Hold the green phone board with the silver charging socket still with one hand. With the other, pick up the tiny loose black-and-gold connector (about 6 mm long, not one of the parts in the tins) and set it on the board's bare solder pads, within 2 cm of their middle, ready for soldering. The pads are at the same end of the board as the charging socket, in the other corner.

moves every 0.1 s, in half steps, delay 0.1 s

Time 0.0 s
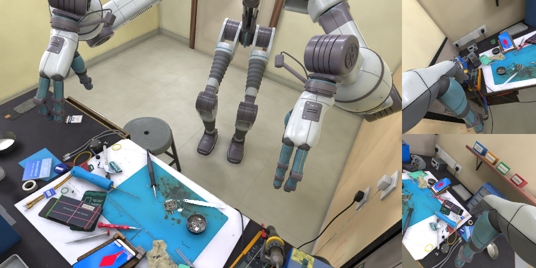C544 R430616393500600501470501405119t521486652i530630654m506630655e412621512 L565620354500600500530500595119t522514652i530370654m506370654e661624425

hold
Rt509505502i500504498m500501500
Rt546532501i502518492m500511498
Rt572569484i504529484m500528494
Rt563600459i506536476m500542485
Rt515608442i506532473m501545475
Rt481579453i504521480m501530478
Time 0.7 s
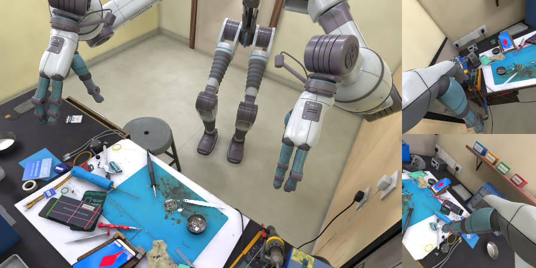C544 R430616393500600501470501405077t600567629i535662636m506666645e412621512 L565620354500600500530500595119t522514652i530370654m506370654e661624425

Rt476539477i501505495m501512490
Rt486511495i501501499m500498501
Rt495495508i502491509m500469521
Rt489486517i503477518m500400518
Rt480478520i502466523m501372469
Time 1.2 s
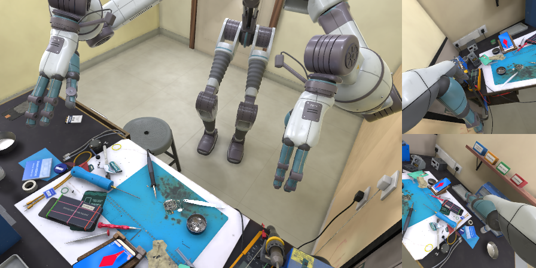C544 R430616393500600501470501405017t573619603i539665633m506647652e412621512 L565620354500600500530500595119t522514652i530370654m506370654e661624425

Rt474480514i501473516m501403433
Rt477488505i501486507m501460438
Rt487494502i500494503
Rt496496501i500497501m500500492
Rt500496502m500501493
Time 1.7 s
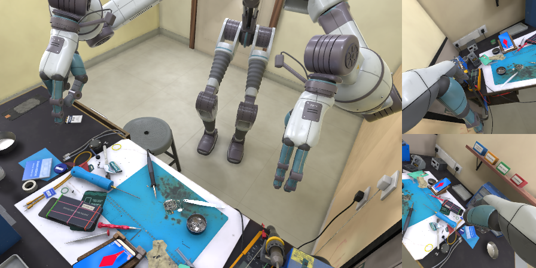C544 R430616393500600501470501405000t544600616i540637649m508549586e412621512 L565620354500600500530500595119t522514652i530370654m506370654e661624425

Rt500496501 Lm500502500
Rt500498500 Li497500500m500524498
Rt499499500 Li494500500m500553482
Li493500499m502567454
Li495500499m503549448
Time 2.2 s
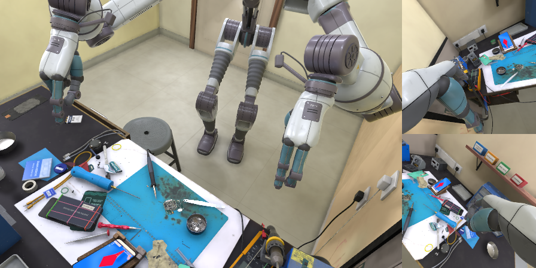C544 R430616393500600501470501405000t544596617i540636650m508550580e412621512 L565620354500600500530500595103t522514652i526371653m506410645e661624425

Lm502522462
hold
Lm500502492
Lm500501494
Lt500499500i499507502
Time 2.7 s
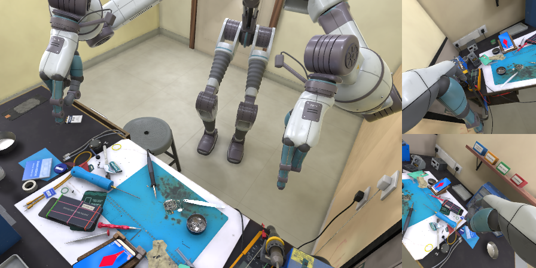C544 R430616393500600501470501405000t544596617i540636650m508550580e412621512 L565620354500600500530500595086t522514652i522371653m508445596e661624425

L492502501500498500500t500496501i499512502
L484506502500496500500t500493502i500514502
L467512503500492500500t500490501i500513500
L455518506500488500500t500489501i500511500
L442524507500484500500t500489500i500511499
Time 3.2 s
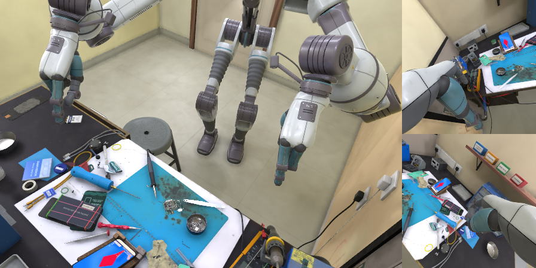C544 R430616393500600501470501405000t544596617i540636650m508550580e412621512 L561622354500600500526500597068t522505654i522388655m508446593e656626423

L438524506500482500500t499490499i500510493
L436526507500482500500t500490500i502510488
L436524507499482498500t500491499i503509484
L434524508499484498500t501491494i503509487
L434524508500484500500t502489486i502509492
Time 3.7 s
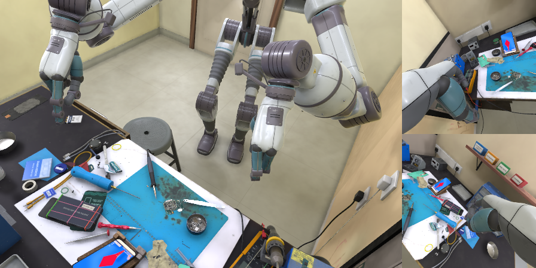C544 R430616393500600501470501405000t544596617i540636650m508550580e412621512 L545628356500600501511499599043t522489653i524406640m508446593e639630420

L434526508498482501500t502489481i501510497e438512491
L436526507498482501500t501491486i501510500e437510494
L434526508500482500500t500491492i500505500e433508495
L434524508500482500500t500491498i500505500
L434526508500482500500t500492499i500503500
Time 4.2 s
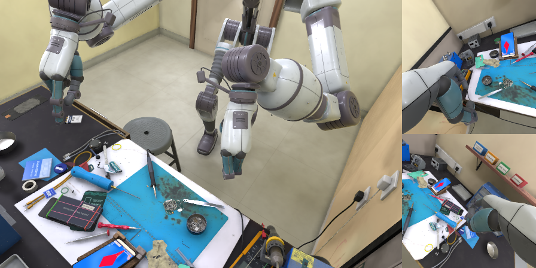C544 R430616393500600501470501405000t544596617i540636650m508550580e412621512 L529634358500600501495499600021t524473634i526418635m508446593e622633419

L437526509500484500500t500494500
L436526507500484500500t500498500
L436524507497482499500t500498500
L434526508497482499500t500497500e432502502
L434524508498482501500t500500499i500501500e439490495
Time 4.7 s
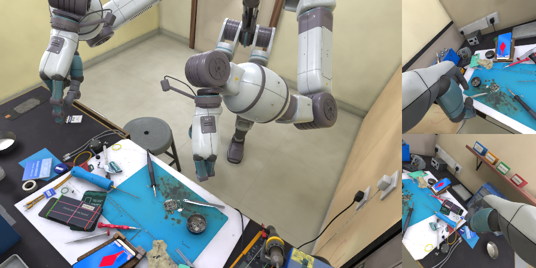C544 R430616393500600501470501405000t544596617i540636650m508550580e412621512 L512640360500600500480500598012t524465633i526421635m508446593e604635420

L436526507500482500500t501497498i501504498m500500498e447476487
L436522507500482500500t500499500i500501500m501500500e443478493
L438526508500484500500t500499500i500502499
L438530508500484500500t500501501i500498501m500500501
L444536506500484500500t500499500
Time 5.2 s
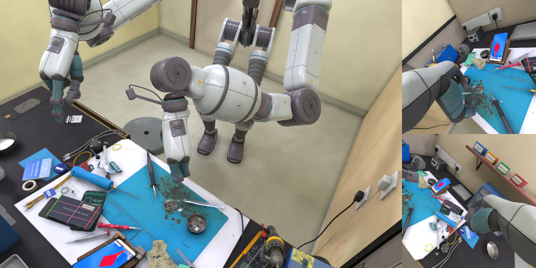C544 R430616393500600501470501405000t544596617i540636650m508550580e412621512 L494648362500600501464500593009t524463633i526423635m509446592e588632420

L450538505498484501500i500498501
L459536506498486501500t500499500
L466534506498488501500
L473530503500492500500
L479526502500494500500
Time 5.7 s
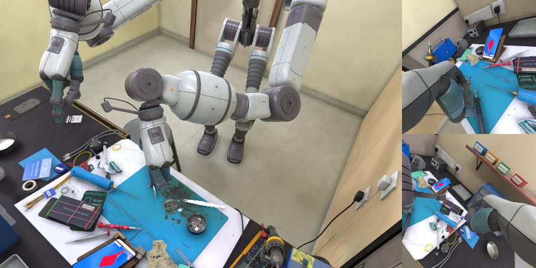C544 R430616393500600501470501405000t544596617i540636650m508550580e412621512 L484657364500600500453500588009t524463633i526421636m508446593e576633424

L486518502498494501500e486498504
L488512503
hold
L497502499
hold
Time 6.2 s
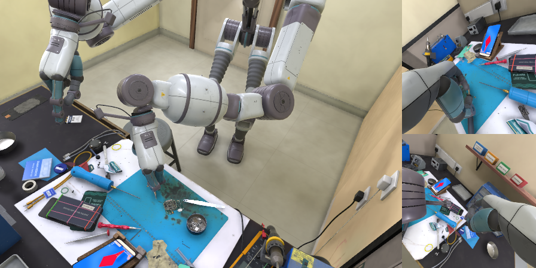C544 R430616393500600501470501405000t544596617i540636650m508550580e412621512 L482660364500600500451500587009t524463633i526421636m508446593e574633425

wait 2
L499508498
L497518497
L494528496
L494530496
L497528497
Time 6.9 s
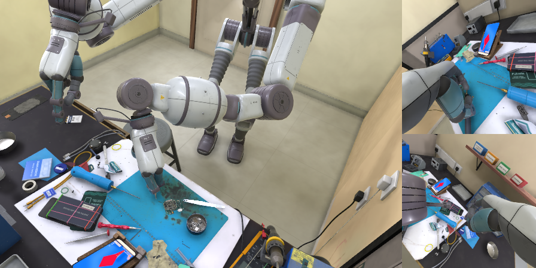C544 R430616393500600501470501405000t544596617i540636650m508550580e412621512 L481664363500600500451500587009t524463633i526421636m508446593e573634426

L497524499
L499520498
L499514498
L500508500
hold
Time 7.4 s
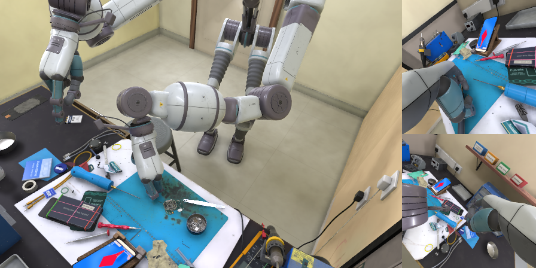C544 R430616393500600501470501405000t544596617i540636650m508550580e412621512 L481668363500600499451501587009t524463633i527422635m508446593e573635427

Li499499501
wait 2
L499504503t500497500i500502501
L497502503t500495500i500504501
hold
Lt500497500i500504500
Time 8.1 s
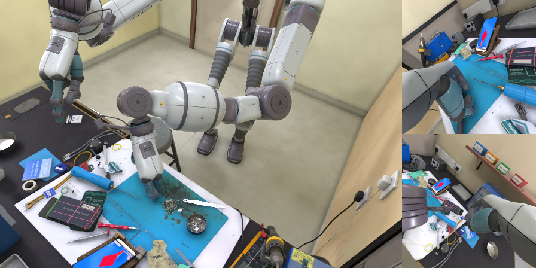C544 R430616393500600501470501405000t544596617i540636650m508550580e412621512 L480668363500600499451501587002t524458633i527425635m508446593e573635427

Lt500498500i501504500
Lt500498500i500504500
Lt500497500i500504501
Lt500496500i500504501
Lt500496500i500504501
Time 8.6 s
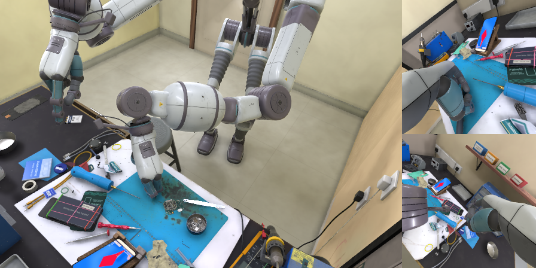C544 R430616393500600501470501405000t544596617i540636650m508550580e412621512 L480668363500600499451501587000t524454633i527431635m508446592e573635427

Lt500496500i500504501
Lt500496500
Lt500496500
Lt500500499i500501499
Lt501498498i501503498m500500497
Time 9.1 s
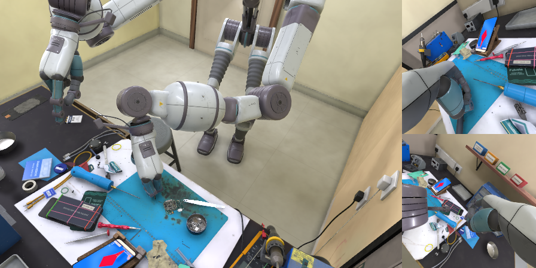C544 R430616393500600501470501405000t544596617i540636650m508550580e412621512 L480668363500600499451501587000t524452634i528433635m508446592e573635427

Lm500501496
Lt500497498i500504499
L500498500i500503499m500500496
L500492500m500500496
L500486500
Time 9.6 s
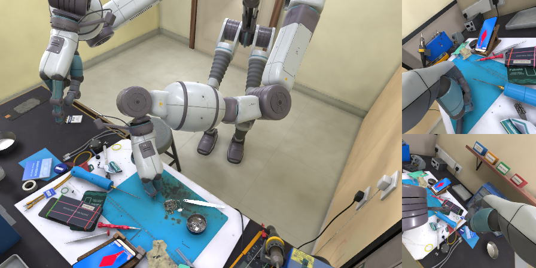C544 R430616393500600501470501405000t544596617i540636650m508550580e412621512 L480667363500600500451500587000t524452633i528434635m508446587e573635427

L500482500m500500496
L501482502
L504482505
L509482505m500499498
L510484504e510496492
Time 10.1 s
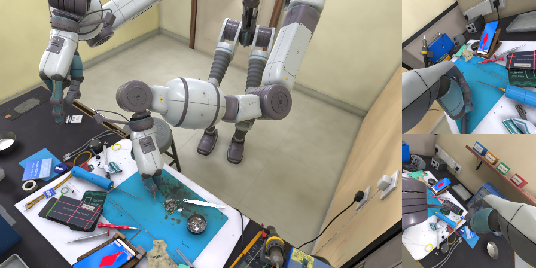C544 R430616393500600501470501405000t544596617i540636650m508550580e412621512 L481662364500600499451500587000t524452633i528434635m509446582e573634427

L508492503e508496492
L503498501502498499500
L500500500
hold
hold
